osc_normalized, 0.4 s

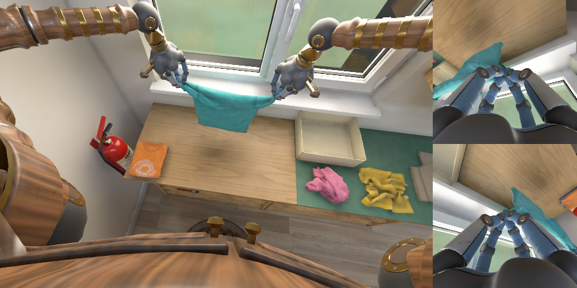R 699 -162 1263, 10 16 -98, 17 97 17, 0, tips 0 -7 180, 11 0 182, 0 12 182, -11 1 180. L 703 272 1261, 10 -16 -98, -24 95 -18, 2, tips 0 9 180, 13 -2 180, 0 -12 179, -12 1 179. Base. Camera 103 11 1876, 46 7 -88, 15 -99 0

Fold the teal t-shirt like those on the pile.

[0.000, 0.003, -0.252, 0.000, 0.000, 0.000, 1.00, 0.000, 0.000, 0.000, 0.000, 0.000, 0.000, 0.000, 0.000, 0.000, 0.000, 0.000, 0.000, 0.003, 0.002, -0.256, 0.000, 0.000, 0.000, 1.00, 0.000, 0.000, 0.000, 0.000, 0.000, 0.000, 0.000, 0.000, 0.000, 0.000, 0.000, 0.000, 0.000, 0.000, 0.000]
